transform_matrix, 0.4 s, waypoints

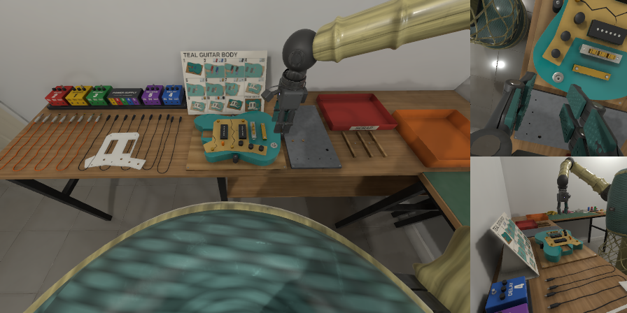R 572 -100 221, 0 -1 -100, 99 10 0, 45. Base. Head 7 55. Camera 121 8 636, 57 7 -82, 12 -99 0
matrix: -0.103 0.995 0.001 0.572 0.995 0.103 -0.013 -0.100 -0.013 0.000 -1.000 0.221; gripper: 0.045
base: 0.000 0.000 0.000
head: 0.119 0.960

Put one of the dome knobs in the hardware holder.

matrix: -0.107 0.994 0.001 0.572 0.994 0.107 -0.003 -0.019 -0.004 0.001 -1.000 0.191; gripper: 0.033
base: 0.000 0.000 -0.001
head: 0.119 0.959
